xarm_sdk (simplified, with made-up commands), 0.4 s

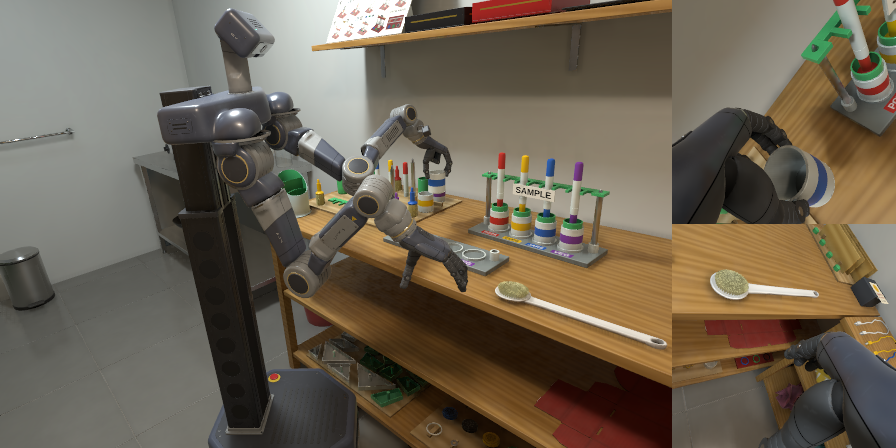R 481 -321 131, 0 0 -100, 100 0 0, 96, tips 15 -12 123, 21 106 124, 4 106 125, -13 107 122, -28 104 102. L 575 326 192, -1 0 -100, -92 -39 1, 51, tips 15 -12 124, 24 -79 125, 6 -77 125, -10 -43 56, -22 -42 51. Base. Camera 389 -1161 602, -11 93 -36, 99 8 -9
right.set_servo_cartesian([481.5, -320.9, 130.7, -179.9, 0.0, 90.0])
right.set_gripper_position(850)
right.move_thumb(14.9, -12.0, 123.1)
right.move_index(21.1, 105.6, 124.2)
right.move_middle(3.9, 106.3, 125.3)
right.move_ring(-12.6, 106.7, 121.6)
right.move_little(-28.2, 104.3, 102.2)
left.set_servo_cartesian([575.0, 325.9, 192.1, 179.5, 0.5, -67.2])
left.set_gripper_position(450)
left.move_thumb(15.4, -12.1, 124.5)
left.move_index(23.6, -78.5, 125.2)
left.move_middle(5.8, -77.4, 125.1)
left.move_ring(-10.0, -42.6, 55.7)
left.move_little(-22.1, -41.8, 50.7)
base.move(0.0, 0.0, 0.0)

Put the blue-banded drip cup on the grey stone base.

right.set_servo_cartesian([481.3, -321.2, 130.3, -179.9, 0.0, 90.0])
left.set_servo_cartesian([589.2, 226.0, 168.2, 179.7, 0.2, -81.3])
left.set_gripper_position(319)
left.move_thumb(16.3, -30.2, 122.4)
left.move_index(22.7, -69.3, 124.2)
left.move_middle(5.8, -68.4, 123.2)
left.move_ring(-10.5, -42.1, 56.3)
left.move_little(-21.8, -41.8, 50.6)
